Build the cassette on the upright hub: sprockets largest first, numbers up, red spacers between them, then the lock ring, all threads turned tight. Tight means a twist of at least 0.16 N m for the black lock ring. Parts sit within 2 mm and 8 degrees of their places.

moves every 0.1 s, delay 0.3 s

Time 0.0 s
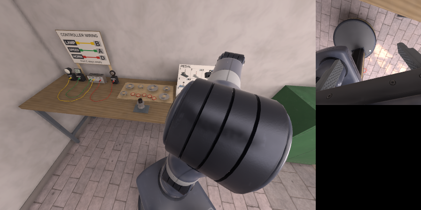C546 R560599338500600501589499546110e515526267

hold
B502502497
B507508490
B514516479
B521524469
B528530460
B534536452
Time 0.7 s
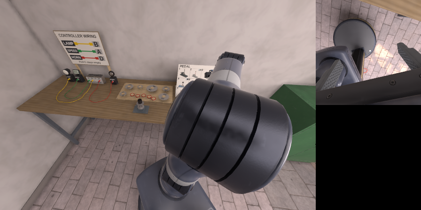C546 R560599338500600501589499546110e516527267

B538540446
B542543441
B545546436
B546547435
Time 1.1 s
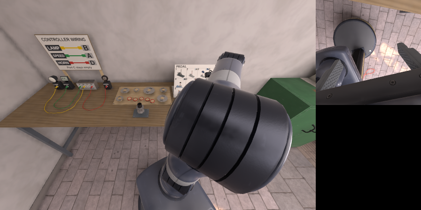C546 R560599338500600501589499546110e518526267

B546548435
B546547435
B543544439
B540541444
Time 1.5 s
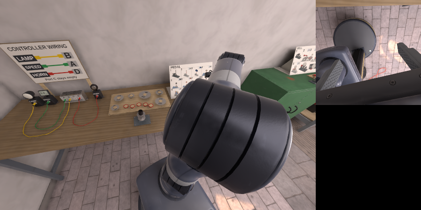C546 R560598338500600501589499546110e519526267

B534536451
B529531458
B522524467
B516518477
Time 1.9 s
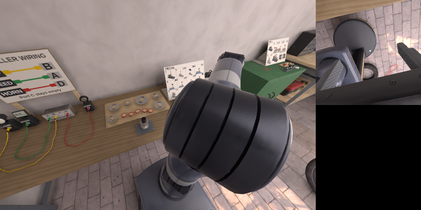C546 R560598338500600501589499546110e518526267

B508510488
hold
hold
hold
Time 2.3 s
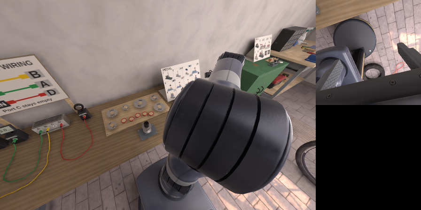C546 R560598338501600501589499546110e517526267

hold
hold
R495503504500502502500
R489507510500504505472
R481513517500506508500
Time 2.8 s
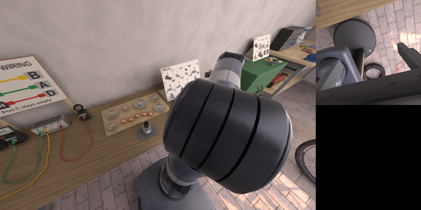C546 R560599338500600501589499546110e515526267

R474517522500508511500
R469520527500509513500
R467521529500510514500
R466522530500511515500
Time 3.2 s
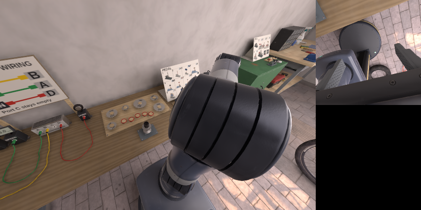C546 R555602342494600501591505541096e517526271

R465522531500511515500
R465522531501511515500
R465522531501511515500
R466521531500511515500
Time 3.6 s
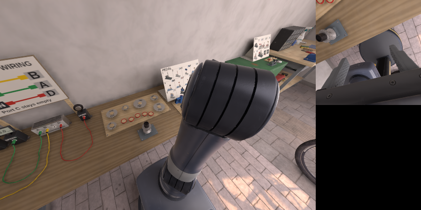C546 R541611355474596503593525527082e523526281

R466521532500511515500
R466521531501512515500
R466521531501512515500
R466520531501511515500
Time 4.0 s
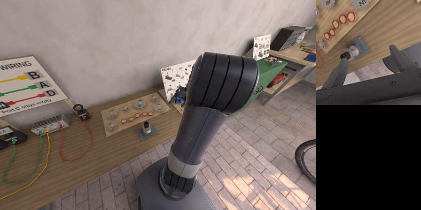C546 R526621368454588508588545512082e527528294

R466520531501511515500
R466520532501512515500
R467520531501511515500
R466520531501511515500
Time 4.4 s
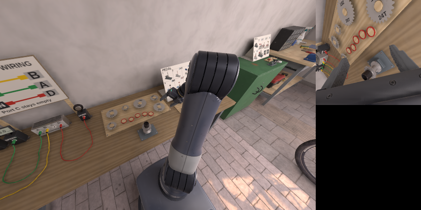C546 R511630382438576517577564498082e529533307

R467519530501511515500
R470517527501511513500
R474515523500509511500
R480511516500507509500
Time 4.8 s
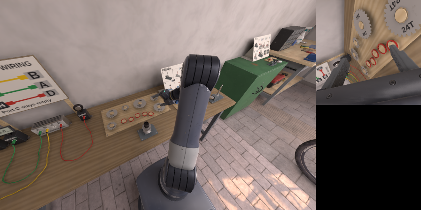C546 R496639395426561529560579487082e529540323

R488506510501505506500
R494502504
hold
hold
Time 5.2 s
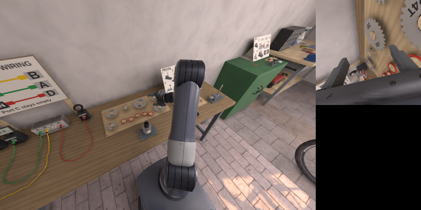C546 R484646405421548538543588479082e526548334

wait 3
R501499499
R501498499
hold
hold
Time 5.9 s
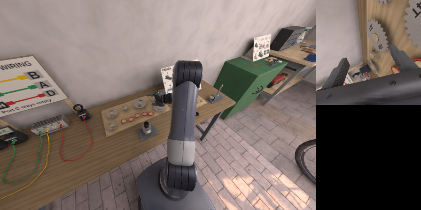C546 R482646406421546540541589479082e525549335

hold
R495505501
R488511504
R481518506
R477522507
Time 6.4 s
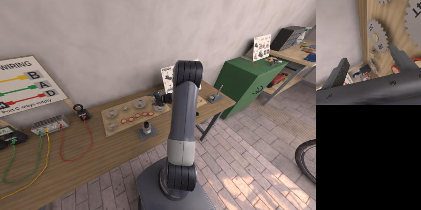C546 R483646406421546541541589479082e525549335

R479519508
R483513507
R486508506
R488506505500500501500
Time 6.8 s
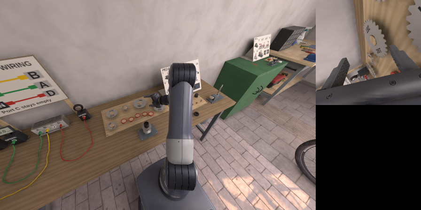C546 R475653409421546540541589479082e521555341

R490504504
R491504504
R492502504
R493500503
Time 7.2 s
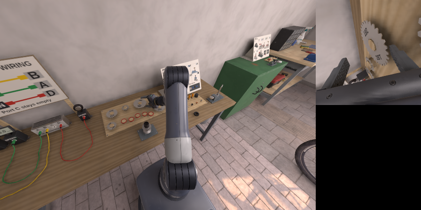C546 R468658412421545540540589479082e517559345

R496499502
hold
hold
R500499499500500500460
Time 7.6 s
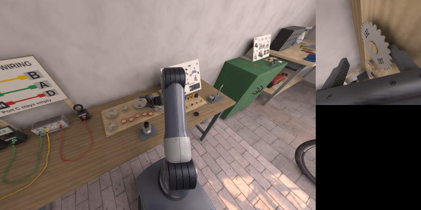C546 R465659414420545540540589479082e515561346

R500499499500500500460
R500498499501500500460
R500499499501500500460
R500499499500500500460
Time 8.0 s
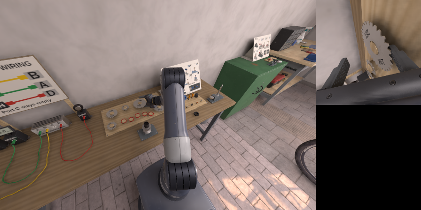C546 R464659414421545540540589479077e515561346

R500499499500500500460
R501499499500500500460
hold
hold
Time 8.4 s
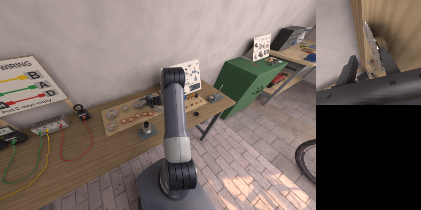C546 R464659414421545541540589479041e514561346

hold
hold
hold
hold
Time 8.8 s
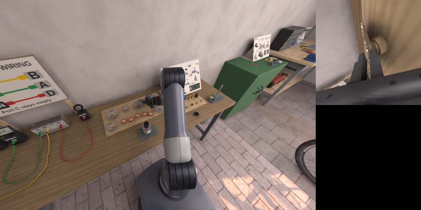C546 R464659414421545540540589479005e514561346

hold
R500493500
R501487498
R503480492501497503500
R506476483501495505500
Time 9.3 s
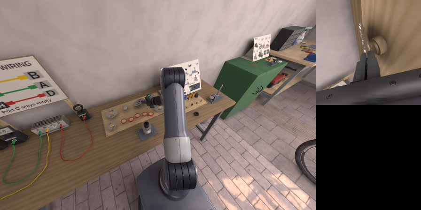C546 R464659414421546540541589479002e514561346

R511474471502493507500
R514475460502491509500
R517478455502490510500
R518481453502489510500
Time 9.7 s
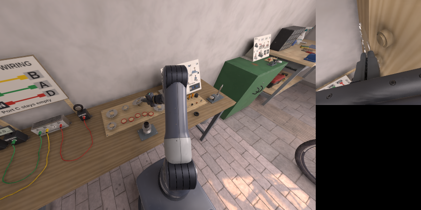C546 R465652410418543538538590481002e516556342

R518484452502489510500
R519486451502490510500
R519489450502490510500
R519491450502490510500
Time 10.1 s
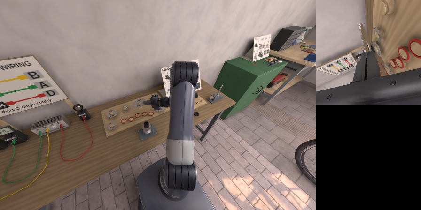C546 R472643392408530526528595489002e524551337

R520494450502489510500
R520496450502489510500
R517501456502491509500
R514507463502492508500
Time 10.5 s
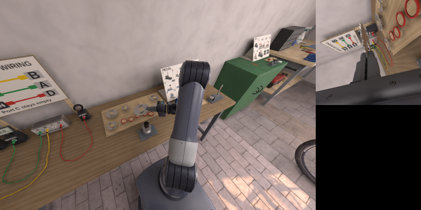C546 R481638371402516513515599495002e532549334

R510510476501494506500
R505511487501496503500
R502507494
R500502498500499501500
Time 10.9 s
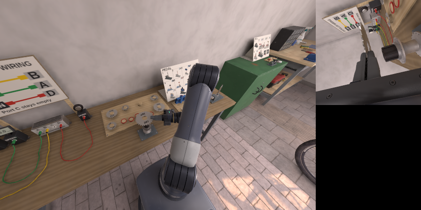C546 R488638352400503500503600499002e541554337

hold
hold
hold
hold
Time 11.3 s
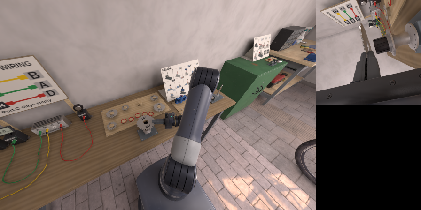C546 R490641349400500496500600500002e544558340

R501504499501499496500
R501507500501499493500
R500506500501500494500
R500504499
R502502499
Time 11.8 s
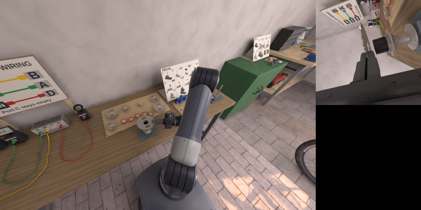C546 R490642349400502495502600500002e544558339

R503501500
R502500499
hold
R502500498
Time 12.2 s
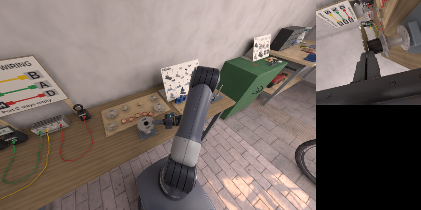C546 R490644349400508495508600501002e544557338

R502500497500499501500
R501502498500499502500
R500503499500499503500
hold
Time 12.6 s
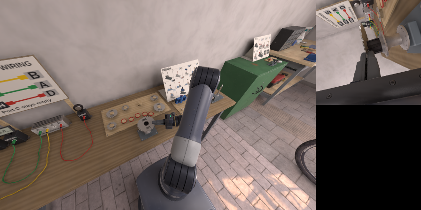C546 R490645349400508496508600501002e544557339

hold
R500499499500500501500
hold
R500500499
